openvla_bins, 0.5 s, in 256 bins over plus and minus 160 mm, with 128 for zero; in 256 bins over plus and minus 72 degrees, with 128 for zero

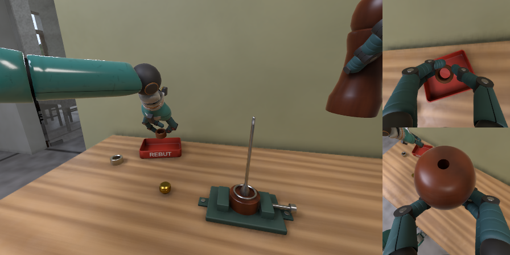R 241 -88 238, -27 51 82, 91 -15 39, 37, tips 0 -27 145, 12 28 147, -12 27 146. L -99 4 615, 3 49 87, 95 25 -18, 19, tips 0 18 145, 12 -9 143, -12 -27 147. Base. Head 20 19. Camera 293, 0 -94 -33

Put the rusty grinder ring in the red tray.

128 128 128 128 128 128 45 128 128 128 128 128 128 128 128 128 125 132 133 129 126 127 7 128 127 127 128 128 128 128 128 128 128 128 128 128 128
